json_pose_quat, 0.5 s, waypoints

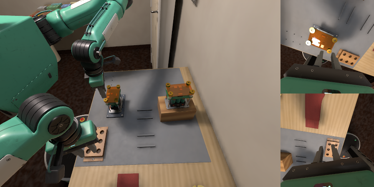R 487 -199 174, 1 0 -100, -83 -56 -1, 28. L 420 54 153, -1 0 -100, 45 -89 -1, 27. Base. Camera 707 -286 592, -21 63 -75, 97 24 -7
{"right": {"position": [0.487, -0.199, 0.174], "rotation": [0.003, -0.884, 0.467, -0.004], "gripper": 0.028}, "left": {"position": [0.420, 0.054, 0.153], "rotation": [0.002, -0.972, -0.233, 0.003], "gripper": 0.027}, "base": [0.000, 0.000, 0.000]}

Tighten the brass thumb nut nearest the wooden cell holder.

{"left": {"position": [0.423, 0.045, 0.138], "rotation": [0.002, -0.924, -0.382, 0.001]}}
